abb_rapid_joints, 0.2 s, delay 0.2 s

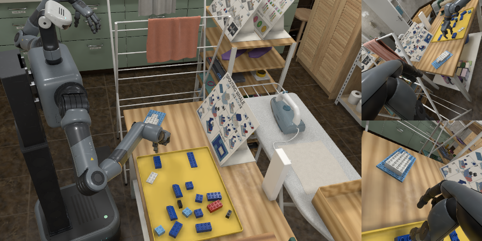R joints -13 62 -17 134 49 -52 2, 428 -232 870, 0 0 -100, 77 64 0, 25, tips 17 18 124, 26 75 125, 6 44 75, -13 40 66. L joints -29 63 78 132 125 -106 -20, 279 410 1204, 0 0 -100, -66 75 0, 96, tips 17 13 122, 29 -106 123, 6 -107 125, -18 -107 121. Torso joints 687. Base. Camera -72 -1281 2129, 37 63 -68, 89 -44 7
T_ROB_R: MoveAbsJ [-12.6,61.8,-16.8,133.7,49.3,-52.5,2.1], vmax, fine, tool0;
T_ROB_R: g_MoveTo 25.3;
T_ROB_R: Set_thumb [16.8,17.7,123.8];
T_ROB_R: Set_index [26.1,75.0,125.3];
T_ROB_R: Set_middle [5.6,43.9,74.6];
T_ROB_R: Set_ring [-13.1,40.1,66.4];
T_ROB_L: MoveAbsJ [-28.7,62.7,77.8,131.5,124.6,-106.0,-20.2], vmax, fine, tool0;
T_ROB_L: g_MoveTo 96.0;
T_ROB_L: Set_thumb [16.9,12.7,121.9];
T_ROB_L: Set_index [29.1,-106.0,123.5];
T_ROB_L: Set_middle [5.6,-106.9,124.6];
T_ROB_L: Set_ring [-18.0,-107.0,121.0];
Set_torso [687.0];
Set_base [0.0,0.0,0.0];

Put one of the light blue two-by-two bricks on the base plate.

T_ROB_R: MoveAbsJ [-31.2,54.9,-3.9,137.4,32.0,-53.6,20.6], vmax, fine, tool0;
T_ROB_R: Set_thumb [17.0,17.1,124.0];
T_ROB_R: Set_index [26.0,75.0,125.3];
T_ROB_R: Set_middle [5.6,43.9,74.0];
T_ROB_R: Set_ring [-13.2,40.3,66.2];
T_ROB_L: MoveAbsJ [-28.7,62.8,77.8,131.5,124.6,-106.0,-20.2], vmax, fine, tool0;
